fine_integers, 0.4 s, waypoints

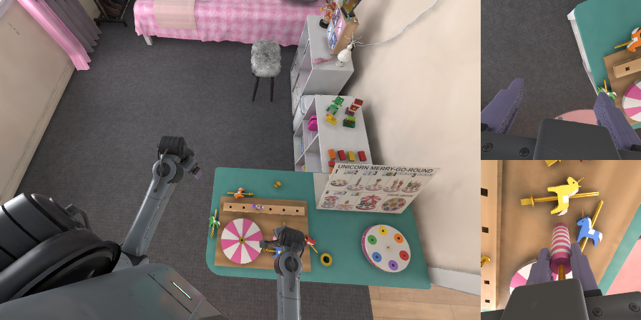R 294 -112 113, 0 0 -100, -55 -83 0, 27. L 297 356 252, 0 0 -100, 0 -100 0, 94. Base. Head 35 69. Camera 206 32 1019, 30 21 -93, 58 -82 0
29399,-11204,11288,30048,-9102,-37,2678,29681,35577,25151,31415,-2,0,9400,0,0,0,6152,12000

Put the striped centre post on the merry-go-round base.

29359,-11166,12810,30076,-9108,-4,0,29673,35580,25151,31416,-2,-1,9400,-8,7,-3,6152,12000
